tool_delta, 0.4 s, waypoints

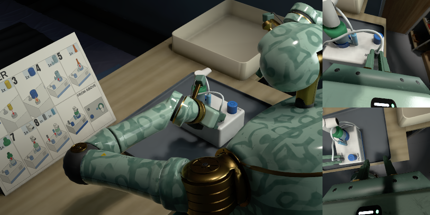R 280 867 1310, -33 90 27, 63 0 78, 40. L 139 948 1201, 57 57 58, 71 0 -70, 13. Base. Camera 1053, -2 61 79, 100 2 0

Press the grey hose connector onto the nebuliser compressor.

R500500500500500500500 L501500499500500500511 B500500500
